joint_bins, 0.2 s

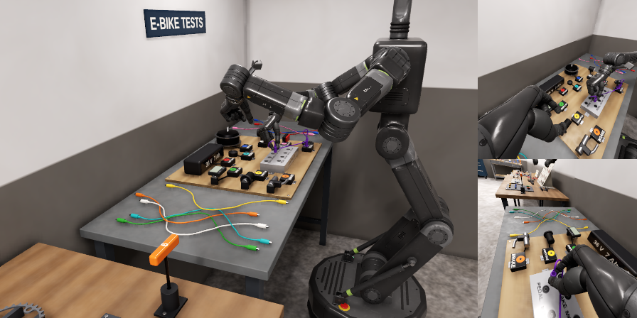R joints 54 13 -69 83 72 -54 13, 418 128 930, -35 27 -90, 61 79 0, 0, tips 19 37 125, 16 58 126, 7 45 62, -10 43 56, -22 42 51. L joints 41 62 -15 77 107 -92 -13, 439 400 1112, -29 -49 -82, -87 50 1, 10, tips 15 -29 125, 15 -64 126, 6 -44 74, -10 -40 66, -21 -39 60. Torso joints 387. Base. Camera 21 1519 1421, 35 -87 -35, -93 -36 -2

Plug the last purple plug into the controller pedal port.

128 128 128 127 128 128 127 0 127 121 133 127 134 134 128 128 128 128 128 128 128 128 128 128 128 128 128 128 128 128 27 128 128 128 128 128 128 128 128 128 128 128 128 128 128 128 128 128 128 128
